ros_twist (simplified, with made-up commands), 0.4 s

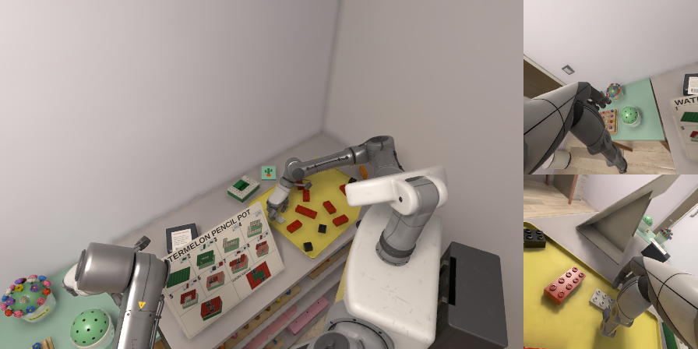R 463 -391 828, 0 0 -100, 35 94 0, 26, tips 15 21 122, 17 80 124, 7 47 80, -11 44 72. L 606 296 1238, 0 0 -100, -100 0 0, 104, tips 9 10 133, 25 -112 135, 6 -113 135, -11 -113 131. Base. Camera 138 456 1913, 32 -66 -68, -91 -42 -1

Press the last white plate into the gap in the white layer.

right_twist: {linear: {x: 0.000, y: 0.002, z: -0.038}, angular: {x: 0.00, y: 0.00, z: 0.00}}
right_gripper: {position: 0.017}
right_thumb: {thumb_x: 0.003, thumb_y: 0.016, thumb_z: 0.000}
right_index: {index_x: 0.003, index_y: -0.017, index_z: 0.000}
right_middle: {middle_x: 0.000, middle_y: 0.000, middle_z: 0.000}
right_ring: {ring_x: 0.000, ring_y: 0.000, ring_z: 0.000}
left_twist: {linear: {x: 0.000, y: 0.000, z: 0.000}, angular: {x: 0.00, y: 0.00, z: 0.00}}
left_gripper: {position: 0.104}
left_thumb: {thumb_x: 0.000, thumb_y: 0.000, thumb_z: 0.000}
left_index: {index_x: 0.000, index_y: 0.000, index_z: 0.000}
left_middle: {middle_x: 0.000, middle_y: 0.000, middle_z: 0.000}
left_ring: {ring_x: 0.000, ring_y: 0.000, ring_z: 0.000}
cmd_vel: {linear: {x: 0.000, y: 0.000}, angular: {z: 0.000}}
